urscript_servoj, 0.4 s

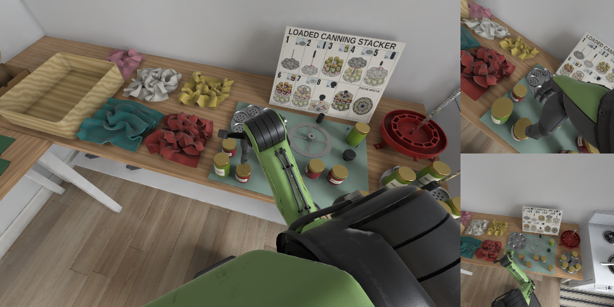R joints 5 13 136 -112 38, 417 -220 143, -3 15 -99, 83 -55 -11, 60, tips 15 9 124, 24 84 125, 7 85 126, -10 40 66. Torso joints 734. Base. Head -25 57. Camera 113 -30 676, 49 -23 -84, -42 -91 0
servoj([0.0792, 0.2292, 2.3787, -1.9632, 0.6682])
rq_move(95)
set_thumb([0.015, 0.009, 0.124])
set_index([0.024, 0.084, 0.125])
set_middle([0.007, 0.085, 0.126])
set_ring([-0.010, 0.040, 0.066])
set_torso([0.734])
set_base([0.000, 0.000, 0.0000])
set_head([-0.4366, 0.9964])

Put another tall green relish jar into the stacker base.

servoj([0.0802, 0.2287, 2.3782, -1.9629, 0.6681])
set_ring([-0.010, 0.041, 0.066])
set_base([0.000, 0.000, 0.1327])
